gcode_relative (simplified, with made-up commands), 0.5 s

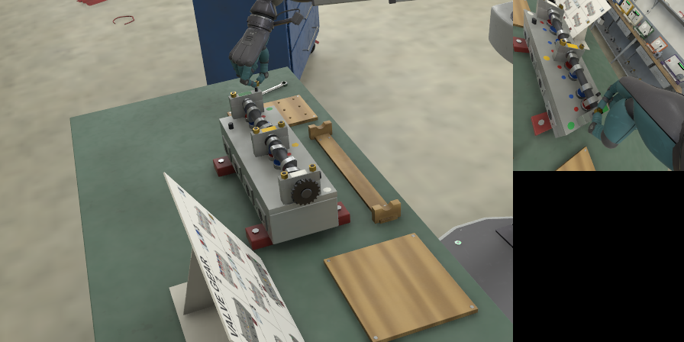R 703 -200 158, 0 -1 -100, 82 57 0, 0, tips 18 36 104, 19 59 104, 7 33 70, -8 28 64, -17 31 56. Base. Camera 1052 1185 850, -19 -81 -55, -95 30 -12

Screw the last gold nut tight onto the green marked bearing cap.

G91 G1 X2.9 Y0.4 Z-5.2 A0.0 B0.0 C0.0 S0.1
